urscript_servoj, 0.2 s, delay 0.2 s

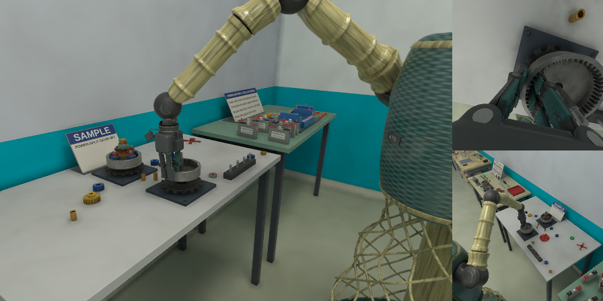R joints 126 -11 -2 83 9 -42 35, 859 -133 86, 0 -3 -100, -56 -83 2, 15. Torso joints 634. Base. Camera 715 767 483, -4 -94 -33, -100 3 3
servoj([2.1905, -0.1850, -0.0325, 1.4546, 0.1535, -0.7385, 0.6091])
rq_move(220)
set_torso([0.634])
set_base([0.000, 0.000, 0.0000])

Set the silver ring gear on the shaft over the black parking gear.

servoj([2.1805, -0.2016, -0.0445, 1.4442, 0.1470, -0.7552, 0.6213])
rq_move(255)
set_base([0.000, 0.000, -0.0002])
